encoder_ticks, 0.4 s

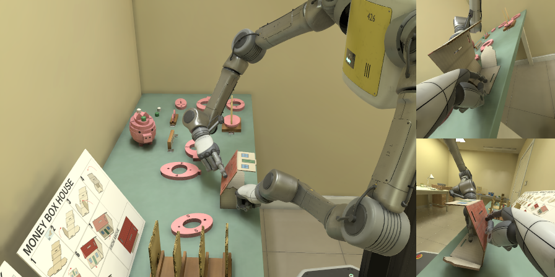R joints 44 49 -97 67 -11 56 74, 465 -175 832, -42 41 -81, 22 91 35, 0, tips 27 86 102, 31 121 130, 5 44 71, -10 41 64. L joints 24 30 -84 100 -2 -34 45, 399 -35 761, 3 -12 -99, -54 83 -12, 0, tips 27 -85 103, 35 -119 131, 5 -43 69, -11 -40 63. Torso joints 872. Base. Camera 632 1018 1606, -9 -88 -47, -99 11 -2
2553,2603,945,2814,1925,2680,2886,0,27,86,102,31,121,130,5,44,71,-10,41,64,2318,2391,1095,3182,2023,1658,2564,0,27,-85,103,35,-119,131,5,-43,69,-11,-40,63,872,0,0,2048

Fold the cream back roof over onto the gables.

2556,2603,941,2816,1918,2677,2887,0,27,85,102,33,117,131,6,43,70,-10,41,64,2366,2369,1055,3197,2070,1537,2553,0,27,-86,101,30,-105,135,6,-43,69,-11,-40,64,871,0,0,2048
